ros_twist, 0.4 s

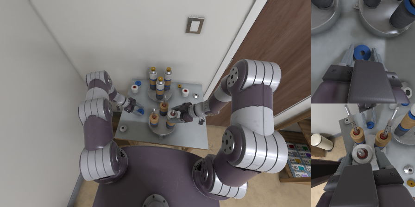R 363 -51 185, 11 70 -70, 99 -16 0, 71. L 459 172 21, 0 -70 -71, -100 0 -1, 52. Base. Camera 13 9 837, 54 6 -84, 12 -99 0

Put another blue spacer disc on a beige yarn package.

right_twist: {linear: {x: -0.002, y: -0.018, z: -0.003}, angular: {x: 0.00, y: 0.00, z: 0.00}}
right_gripper: {position: 0.071}
left_twist: {linear: {x: -0.002, y: -0.002, z: 0.047}, angular: {x: 0.00, y: 0.00, z: 0.00}}
left_gripper: {position: 0.043}
cmd_vel: {linear: {x: 0.000, y: 0.000}, angular: {z: 0.000}}
